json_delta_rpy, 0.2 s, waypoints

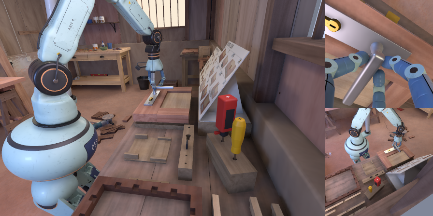R 356 279 121, 0 1 -100, 25 97 0, 19, tips 0 -25 147, 8 7 149, -14 8 146. Base. Camera 333 -657 417, 5 91 -42, 100 -8 -6

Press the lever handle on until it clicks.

{"arm": {"position": {"x": 0.1, "y": -0.7, "z": -0.2}, "grip": 0.00, "thumb": {"thumb_x": 0.0, "thumb_y": 10.0, "thumb_z": -4.0}, "index": {"index_x": -11.0, "index_y": -9.0, "index_z": -9.0}, "middle": {"middle_x": 9.0, "middle_y": -6.0, "middle_z": -5.0}}, "base": {"forward": 0.0, "left": -0.1, "turn_left": 0.0}}
